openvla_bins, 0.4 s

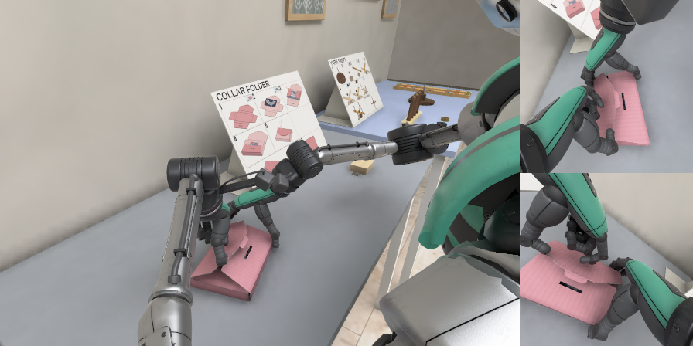R -30 146 704, -8 96 27, -94 -16 29, 96, tips 14 -20 118, 21 114 119, 4 116 118, -12 112 119, -28 109 99. L -68 158 609, 10 96 27, 7 27 -96, 29, tips 16 -16 107, 16 -78 108, 6 -43 74, -10 -40 66, -21 -39 59. Base. Camera 1289, 1 -89 -46

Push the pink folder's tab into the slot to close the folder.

127 127 128 128 128 128 254 129 126 128 127 129 128 128 128 129 128 128 128 128 128 128 126 125 128 128 128 128 79 128 128 128 128 128 128 128 128 128 128 128 128 128 128 128 128 128 128
